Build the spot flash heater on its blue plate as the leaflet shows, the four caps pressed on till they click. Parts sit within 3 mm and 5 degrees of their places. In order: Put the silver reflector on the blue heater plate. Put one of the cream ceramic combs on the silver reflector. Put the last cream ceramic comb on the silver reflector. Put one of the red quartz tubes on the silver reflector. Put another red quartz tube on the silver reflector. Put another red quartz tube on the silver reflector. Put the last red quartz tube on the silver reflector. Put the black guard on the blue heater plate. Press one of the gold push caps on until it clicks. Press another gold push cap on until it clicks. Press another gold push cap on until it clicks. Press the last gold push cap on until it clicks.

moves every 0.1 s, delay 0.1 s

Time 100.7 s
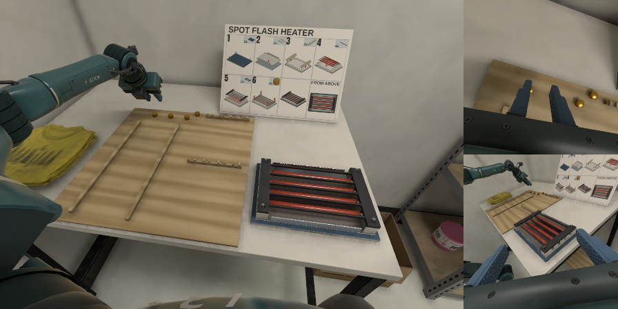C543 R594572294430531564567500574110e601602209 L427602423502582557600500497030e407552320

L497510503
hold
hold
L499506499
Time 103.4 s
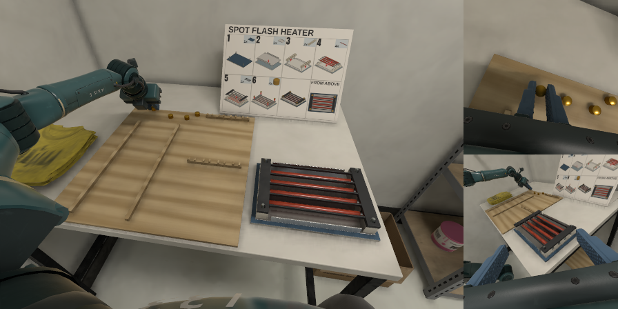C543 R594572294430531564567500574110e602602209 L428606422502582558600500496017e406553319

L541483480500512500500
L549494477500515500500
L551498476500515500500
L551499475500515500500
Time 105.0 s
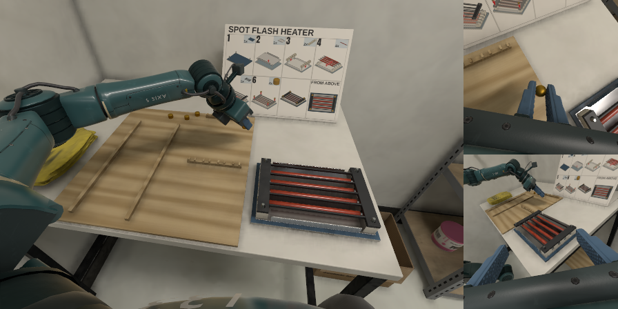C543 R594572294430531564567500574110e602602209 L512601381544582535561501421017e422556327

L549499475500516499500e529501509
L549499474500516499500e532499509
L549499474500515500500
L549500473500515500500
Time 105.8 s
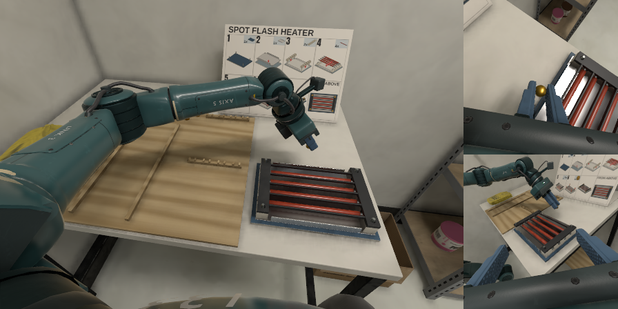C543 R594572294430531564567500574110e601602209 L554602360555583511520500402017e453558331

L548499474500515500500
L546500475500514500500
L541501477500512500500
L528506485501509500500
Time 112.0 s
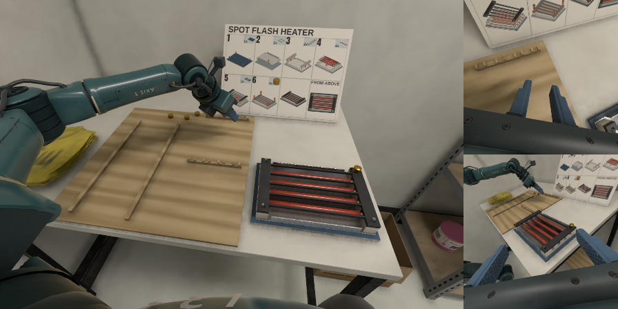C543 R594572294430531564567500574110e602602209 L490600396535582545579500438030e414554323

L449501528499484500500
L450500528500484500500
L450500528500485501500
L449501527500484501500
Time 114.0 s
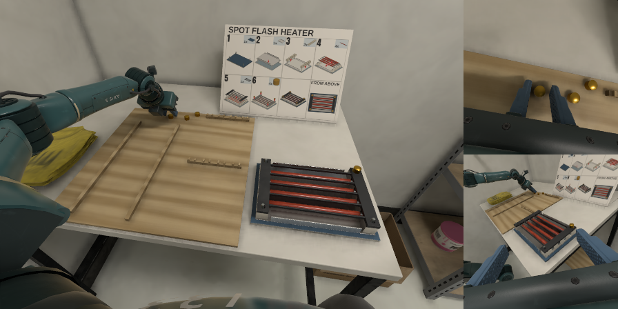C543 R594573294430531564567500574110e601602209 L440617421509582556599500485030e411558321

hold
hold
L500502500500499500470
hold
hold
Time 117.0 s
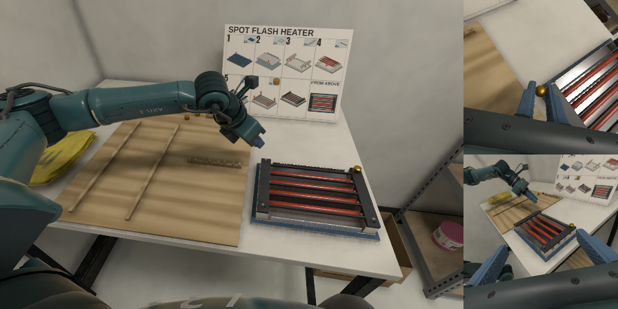C543 R594572294430531564567500574110e601602209 L516600361546583532556500417017e418555325

L543499463500514500500
L543500463500514500500
L543500463500514500500
L543500462500514500500
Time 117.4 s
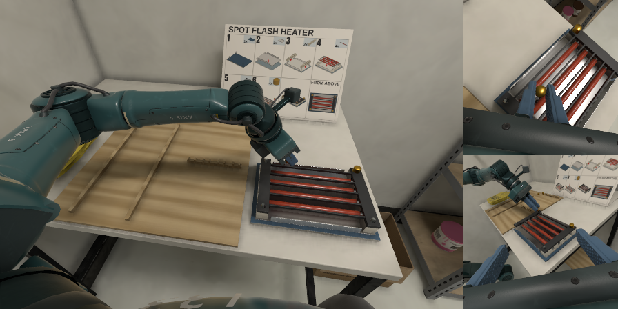C543 R594572294430531564567500574110e602602209 L537600343552583520536500407017e436557330

L543499462500514500500
L542499463500514500500
L542500463500514500500
L542500463499514499500
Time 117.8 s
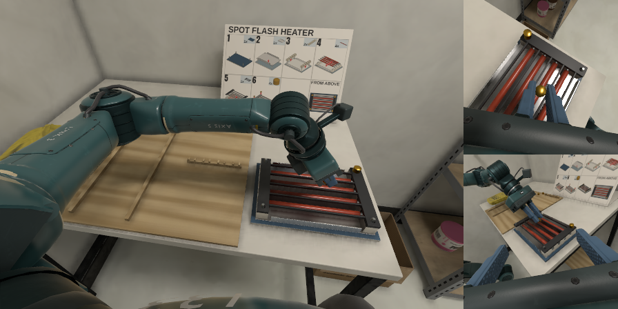C543 R594572294430531564567500574110e602602209 L555600328554583509516500401017e454559331

L540502465500513499500
L534505469500512500500
L522511479500508500500
L510514491
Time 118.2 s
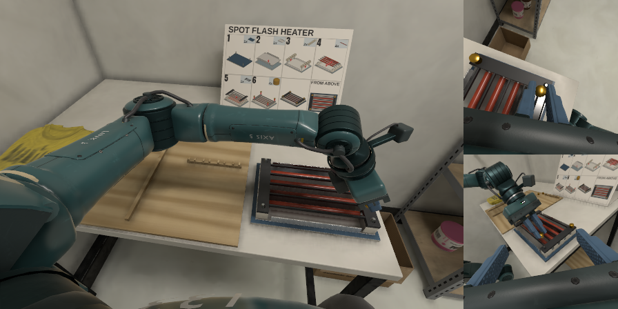C543 R594572294430531564567500574110e601602209 L571601314555583498497500400017e468561328

L502511498
hold
hold
hold
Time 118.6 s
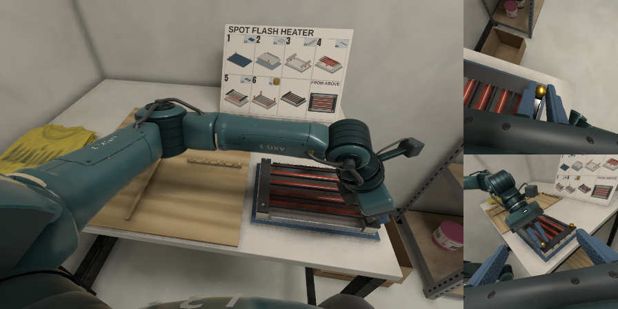C543 R594572294430531564567500574110e602602209 L572605313555583498496500400017e469562327

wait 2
L500502501
L501504502
L501506501
L500506500
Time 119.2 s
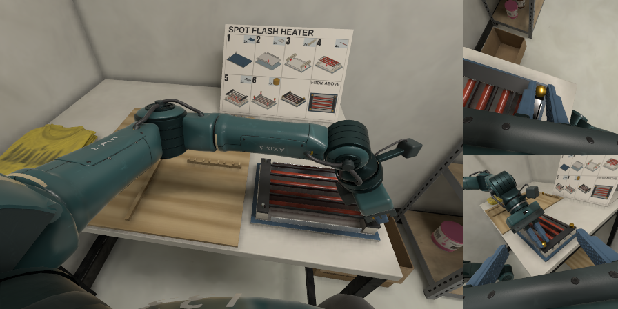C543 R594572294430531564567500574110e602602209 L572607313555583498496500400017e469563327

L500506500
L500505500
L500505500e500499500
L500505500
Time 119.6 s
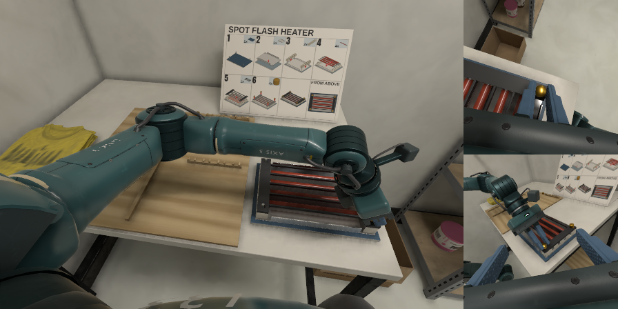C543 R594572294430531564567500574110e601602209 L572609313555583498496500400017e469564327

L500505501
L500505500
L500506500
L500507500
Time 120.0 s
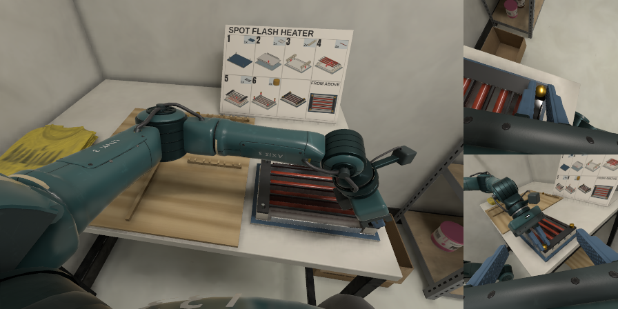C543 R594573294430531564567500574110e602602209 L572610313556583498496500400017e469564327

L500509500
L500510500
L501501500500500500500
L501501501500500501500
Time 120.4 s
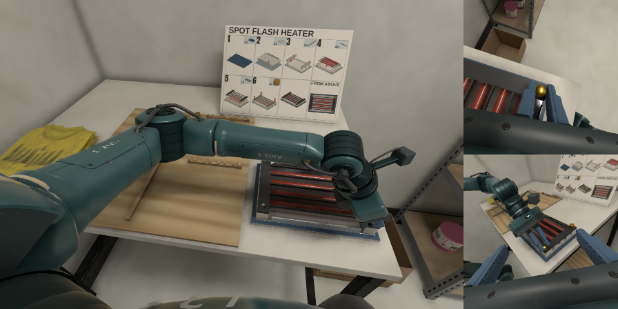C543 R594573294430531564567500574110e602602209 L572610313556583498496500400017e468564327

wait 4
L501499501
L501498501
hold
hold
L500500500
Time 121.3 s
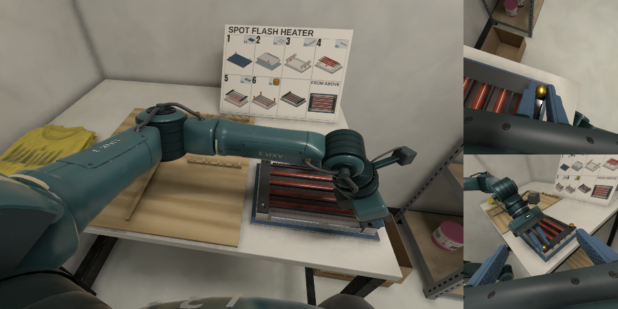C543 R594573294430531564567500574110e601602209 L572610313556583498496500400017e469564327

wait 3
L500500500500500500510
L500500500500500500509
hold
hold
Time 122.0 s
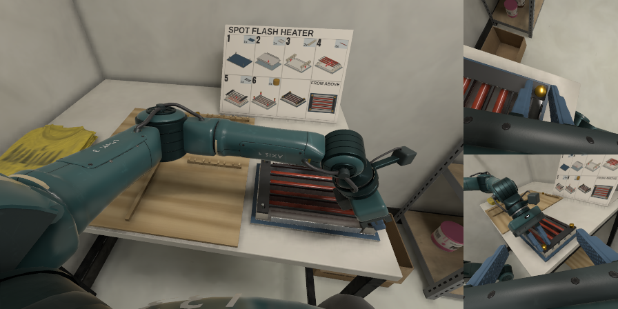C543 R594573294430531564567500574110e601602209 L572610313556583498496500400027e468564327

L500496500
L500487500
L495479506500498500503
L483478517500494500500
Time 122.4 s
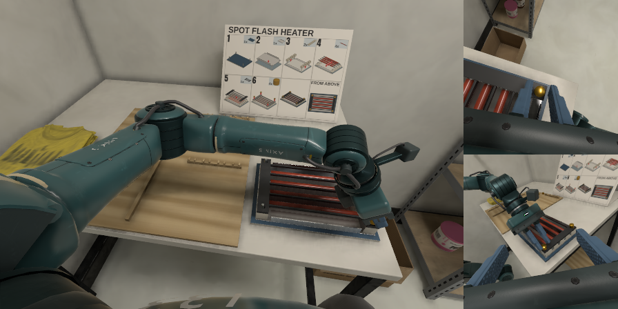C543 R594573294430531564567500574110e601602209 L571605314556583498497500400027e468562328

L471484528500490500500
L463493535500487500500
L460498539500486500500
L459500540499486500500
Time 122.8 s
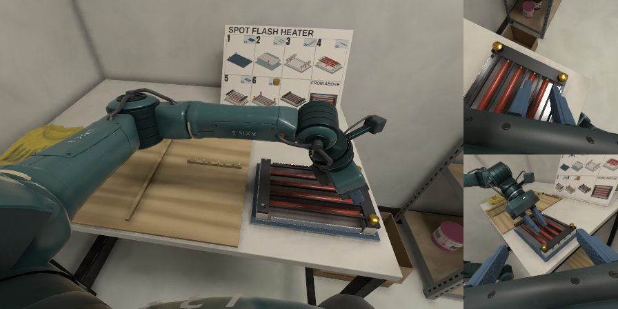C543 R594573294430531564567500574110e601602209 L557601327555583508514500401030e453560331

L459500540499486500500
L459501540500486501500e462493499
L459501539500486501500
L459500539500485500500
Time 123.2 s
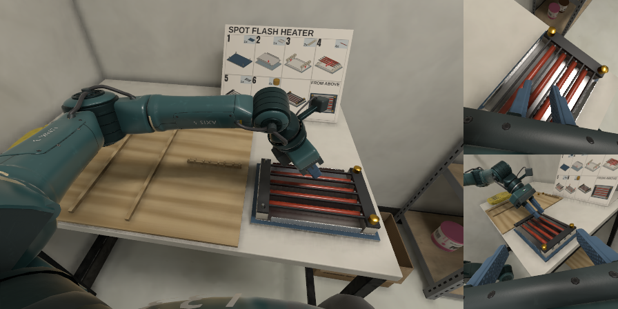C543 R594573294430531564567500574110e601602209 L539601344552583519534500406030e436558330

L458500540500485500500
L458501540500486500500
L458501540500486500500
L458500539500485500500
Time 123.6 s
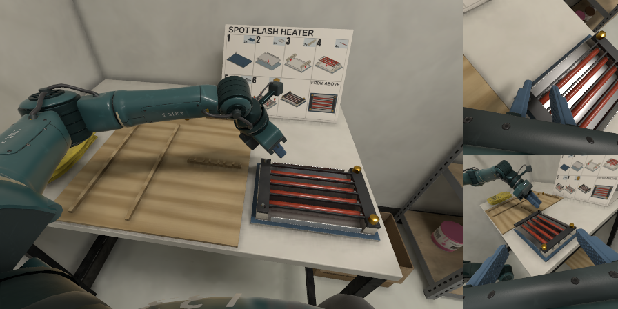C543 R594572294430531564567500574110e601602209 L521601360547583530553500415030e423557327

L458500539500485500500
L458500540500486500500e480493492
L457501540500486501500e483493493
L457500539500485501500e484493493
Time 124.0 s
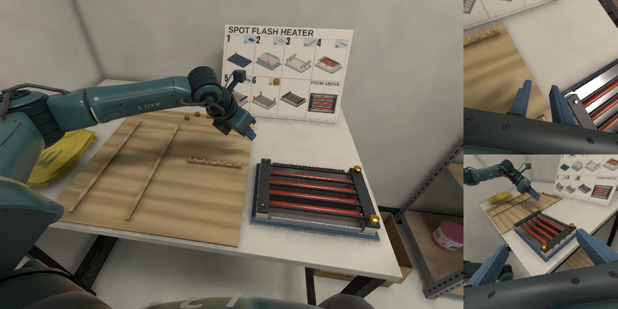C543 R594573294430531564567500574110e601602209 L502601377540583539570500429030e414555323

L458500539500485500500
L458500540500486500500
L457501539500486500500
L457500538500485500500
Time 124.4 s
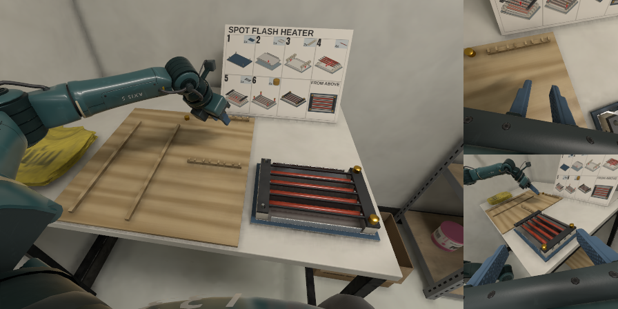C543 R594573294430531564567500574110e601602209 L484601393531583546584500445030e409553321

L457500539500485500500
L457500539500486500500
L458501538501486500500
L461504535501486500500
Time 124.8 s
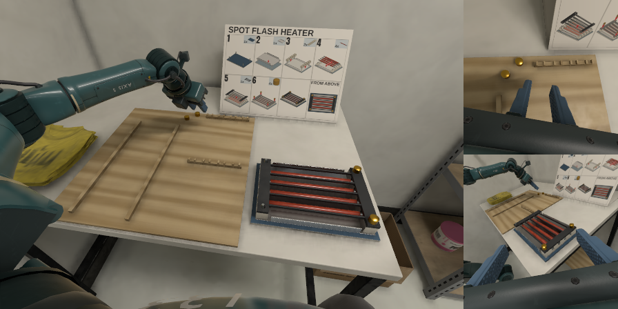C543 R594573294430531564567500574110e601602209 L466601409520583552593499464030e410553321

L468509529500489500500
L481515517500494501500
L493516506
L499509501501499500500
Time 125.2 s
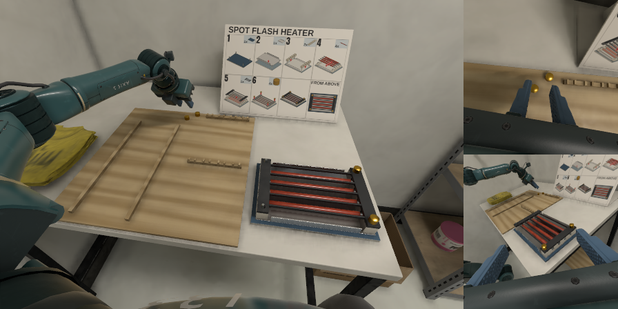C543 R594573294430531564567500574110e601602209 L456606417514583554597500474030e412555322

hold
hold
hold
L499509503
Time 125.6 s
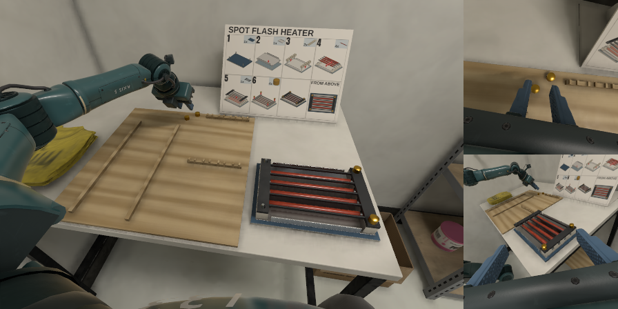C543 R594573294430531564567500574110e601602209 L456606417514583554597500475030e412555322

L498517505
L498521505499499500500
L499519503
L499517501500500500500
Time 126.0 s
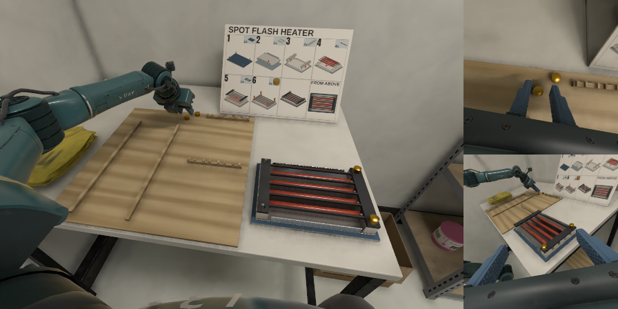C543 R594573294430531564567500574110e601602209 L455614419514583554597500475030e415558323

L500516500
L500509500
L500503500
hold
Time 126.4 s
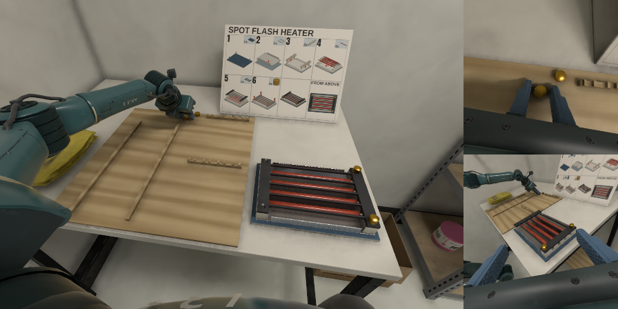C543 R594573294430531564567500574110e601602209 L455618419514583554597500475030e416560323

L500502500500500500470
hold
hold
hold
hold
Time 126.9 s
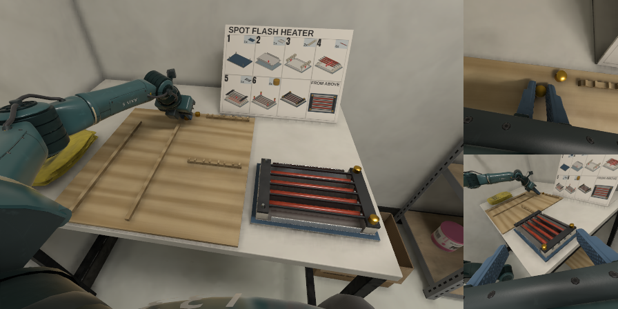C543 R594573294430531564567500574110e601602209 L455618419514583555597500475017e416560323

hold
L500493500
L501483499
L501468499500501500500
L505460495500503500500e492482500
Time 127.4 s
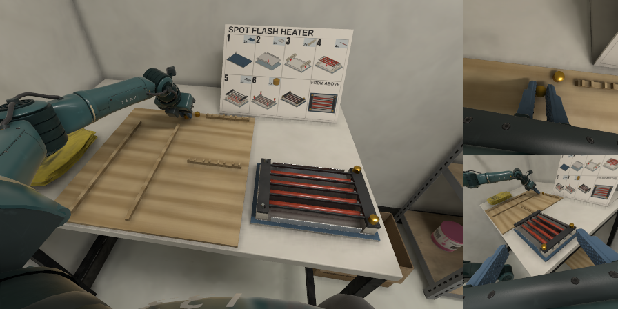C543 R594573294430531564567500574110e601602209 L456613418514583554597500475017e414557323

L516463485500507500500
L527473474500512501500
L535486467500515501500
L538495463500517500500
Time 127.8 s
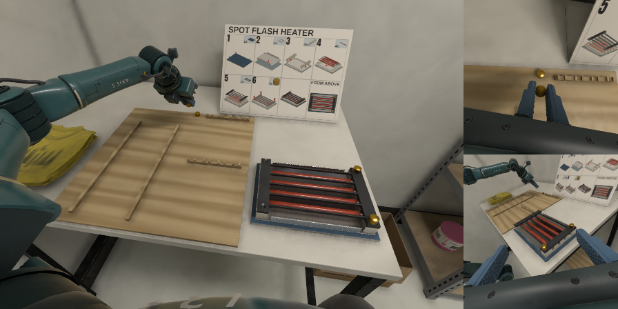C543 R594572294430531564567500574110e601602209 L464600411520583552593501463017e410552321

L539500462499518500500
L539500462499518500500
L539500462500518500500
L539500461500518500500
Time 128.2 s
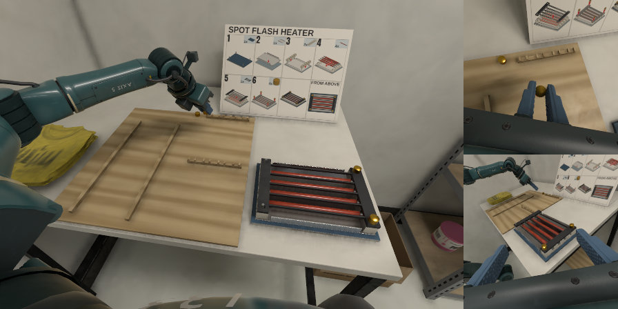C543 R594572294430531564567500574110e601602209 L480599396532583545580501441017e408553320

L539500461499518500500
L539500462499518500500
L539501462500518500500e509501505
L538500462500517500500e511500506
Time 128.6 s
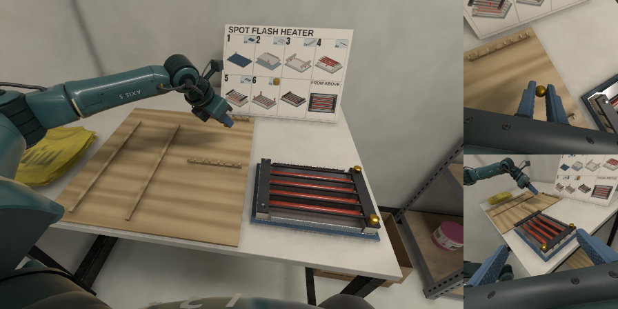C543 R594573294430531564567500574110e601602209 L497599380543584534562500422017e411554322

L538500461500517500500e513500507
L537500462500518500500e517503508
L534503465500516500500
L530506470499514500500
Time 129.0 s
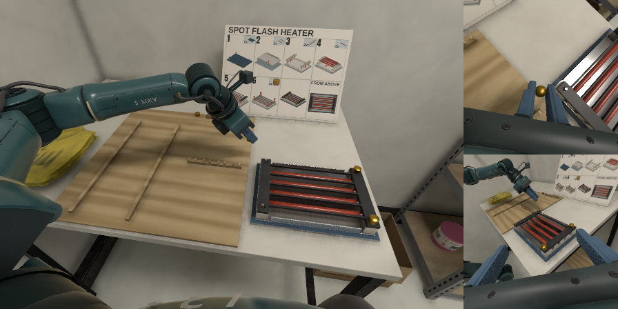C543 R594573294430531564567500574110e601602209 L513600364550584522540501408017e418555325

L519511480499509500500
L508514492
L501510498500501500500
L500504500
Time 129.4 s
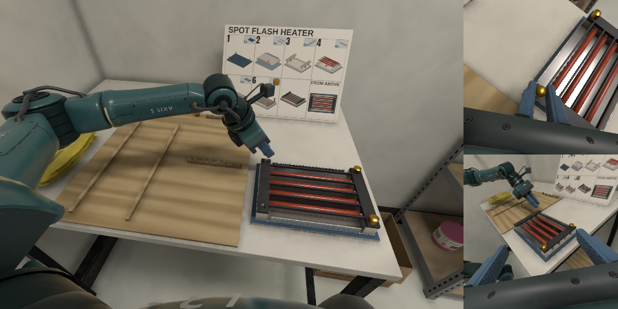C543 R594573294430531564567500574110e601602209 L520604357552584516530500405017e421558326

hold
hold
hold
L500502500
L500504500
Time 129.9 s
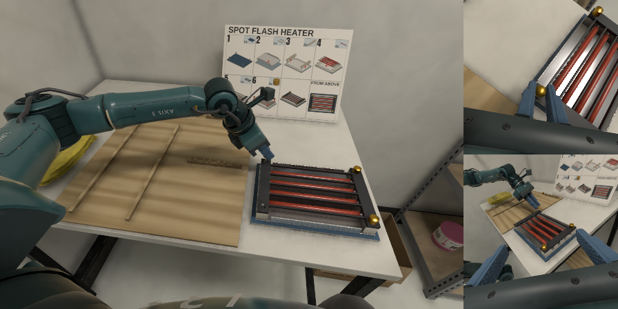C543 R594573294430531564567500574110e601602209 L520605357552584516530500405017e421558326

L500506500
L500506500
L500506500
L500506500
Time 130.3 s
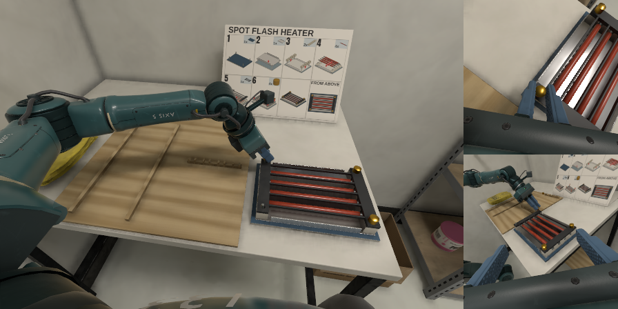C543 R594573294430531564567500574110e601602209 L520607357552584516530500405017e421559326

L500506500
L500505500
L500504500
L500504500
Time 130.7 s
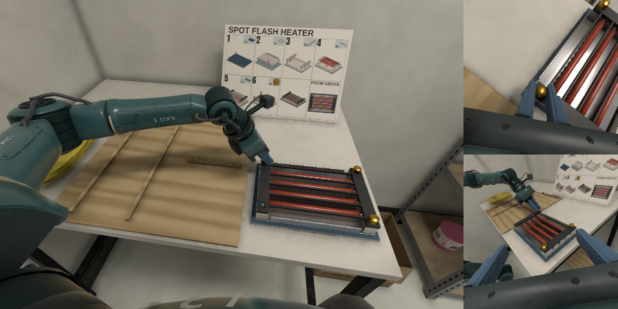C543 R594573294430531564567500574110e601602209 L520610357552584516530500405017e421560325

L500505500
L500507500
L500508500
L500509500
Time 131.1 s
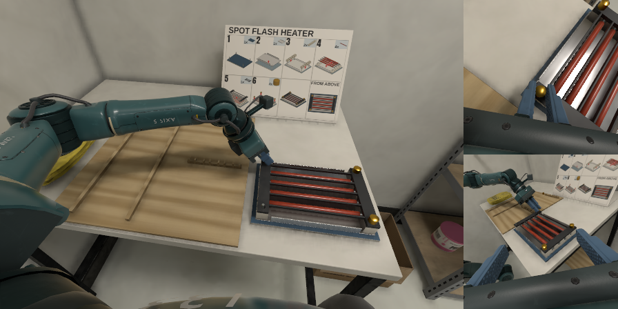C543 R594573294430531564567500574110e602602209 L520610357553583516530500405017e421560325

L500510500
L500501501500500500500
L500501500
hold
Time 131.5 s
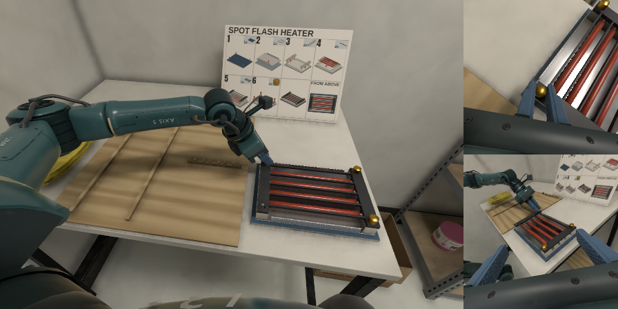C543 R594573294430531564567500574110e601602209 L520610357553583516530500405017e420560325

L501501500500500501500
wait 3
L501499500
L501498500
hold
L501498500500500500500
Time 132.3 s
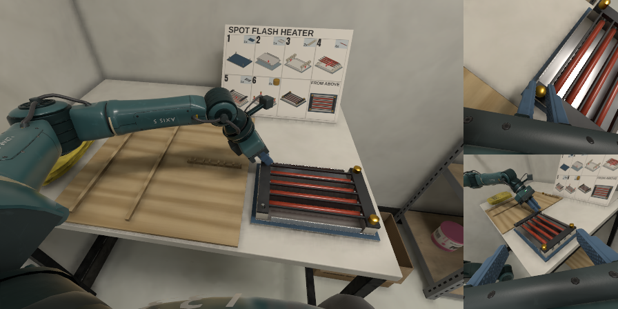C543 R594573294430531564567500574110e601602209 L520610357552584516530500405017e421560325

hold
hold
L500500500
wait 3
L500500500500500500510
L500500500500500500509
hold
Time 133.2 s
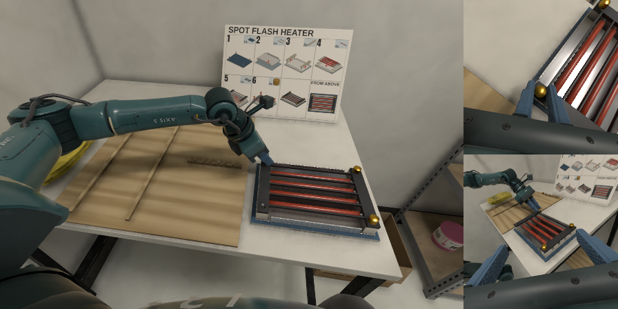C543 R594573294430531564567500574110e601602209 L520610357552584516530500404026e421560325

hold
L500497500
L500487500
L496479505500497500500
L486480518500492500497
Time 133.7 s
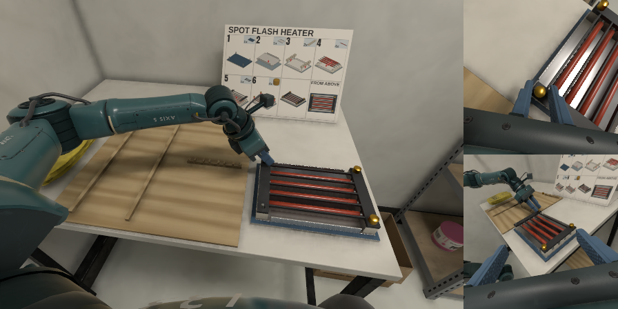C543 R594573294430531564567500574110e601602209 L520606357552584516530500405026e421558326

L476485531500487500500
L470492539500483499500
L468498542500481499500
L467501543500481499500
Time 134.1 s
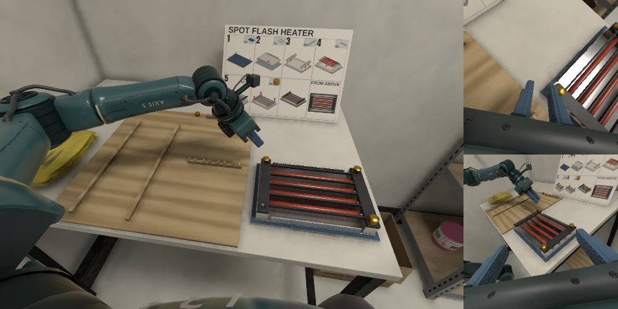C543 R594573294430531564567500574110e601602209 L510601370548584527549500413023e416556324

L466500543501481500500
L466500542501481500500
L466500542500481500500
L466500542500481499500e500496501
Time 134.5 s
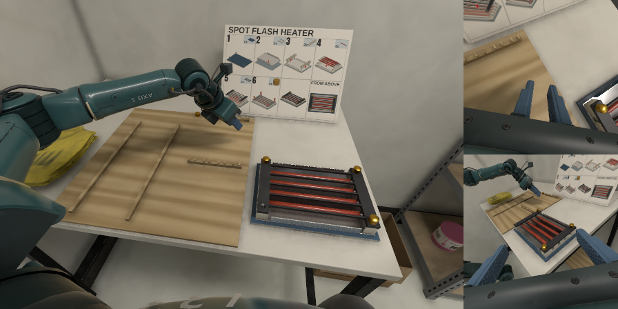C543 R594573294430531564567500574110e601602209 L495601388539583540571500430023e413555323

L466500542501481499500e502496502
L466500542501481500500e505497503
L466501542501481500500
L466500542501481500500
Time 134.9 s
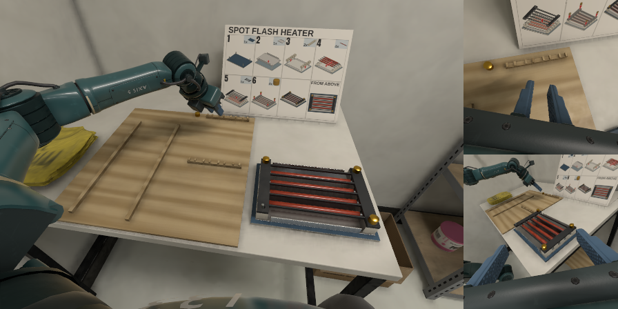C543 R594573294430531564567500574110e601602209 L480601405527583549588500452023e415554324

L467501541501481500500
L468504538500482499500
L474510531500486499500
L486515518501492500500
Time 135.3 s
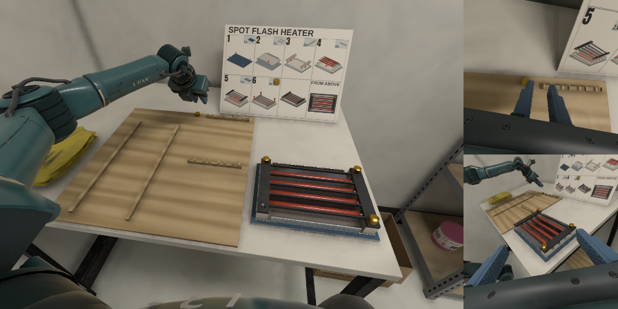C543 R594573294430531564567500574110e601602209 L466602422514582555597499477023e422555327

L496516506
L500510501
L500503500
hold
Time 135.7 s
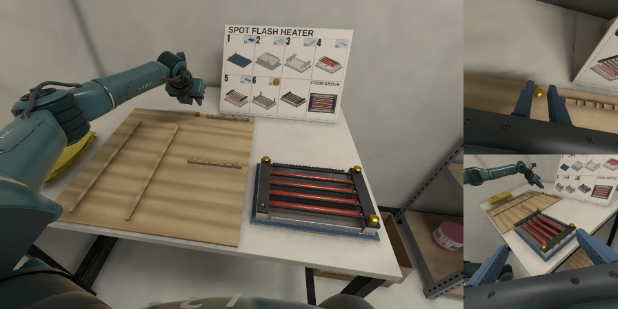C543 R594573294430531564567500574110e601602209 L464607425511582557598500481023e424556327

hold
L500508500500499500500
L501516500
L501520500
L500519500
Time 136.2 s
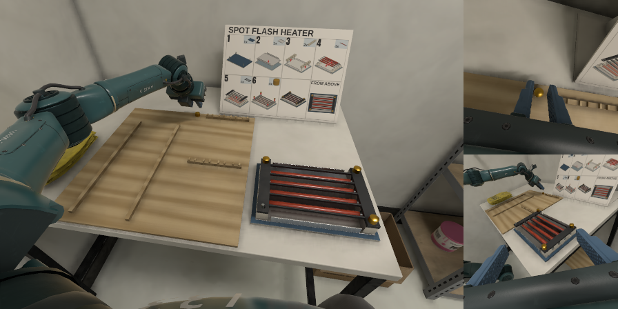C543 R594573294430531564567500574110e601602209 L464611425510582557598500482023e425558327

L500516500
L500514499
L501509499
L500503500
